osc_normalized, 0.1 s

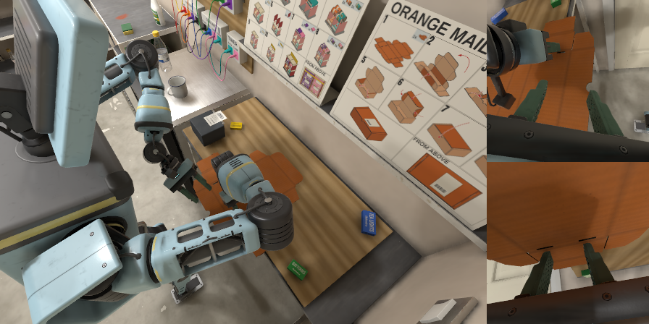R 391 -232 917, -4 -64 -77, 100 -7 0, 44. L 298 -90 973, 30 -73 -61, -86 8 -51, 57. Base. Camera 194 -477 1713, 34 45 -83, 79 -61 -1

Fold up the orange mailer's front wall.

[0.068, 0.022, 0.071, 0.100, -0.009, 0.003, 0.19, 0.000, 0.000, 0.000, 0.000, 0.000, 0.000, -0.04, 0.000, 0.000, 0.000]
